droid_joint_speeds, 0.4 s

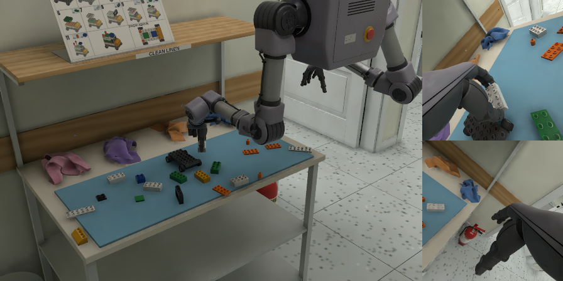R joints -26 19 140 9 -75 14, 330 -310 237, 0 0 -100, 100 0 0, 96, tips 15 -12 123, 26 105 124, 5 106 125, -16 106 122, -40 102 103. L joints -4 2 100 25 -66 -39, 431 219 80, -1 0 -100, -81 58 0, 57, tips 14 -11 125, 24 -83 126, 5 -83 125, -12 -42 56, -28 -39 52. Torso joints 603. Base. Camera -948 1187 935, 72 -53 -44, -60 -80 -1

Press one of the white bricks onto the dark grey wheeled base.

[0.00, 0.00, 0.00, 0.00, 0.00, 0.00, 0.00, 0.000, 0.000, 0.000, 0.000, 0.000, 0.000, 0.000, 0.000, 0.000, 0.000, 0.000, 0.000, 0.000, 0.000, 0.000, 0.06, 0.01, -0.13, -0.39, 0.28, 0.74, 0.56, 0.003, -0.001, 0.000, 0.000, 0.000, 0.000, 0.000, 0.000, 0.000, 0.000, -0.003, 0.000, 0.000, 0.000, 0.000, 0.000, 0.000, 0.000, 0.000]
